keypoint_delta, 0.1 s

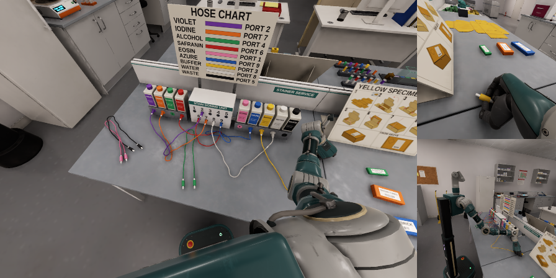R 605 698 393, 34 89 30, 64 1 -77, 3, tips 18 33 106, 19 59 108, 7 43 74, -10 40 66, -21 39 60. Base. Head -15 56. Camera 1514, 0 83 56, 100 0 0

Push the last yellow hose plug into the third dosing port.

R500504500501500495495500502t502513492i502487492m500500497r500500497l501500497 B500500500
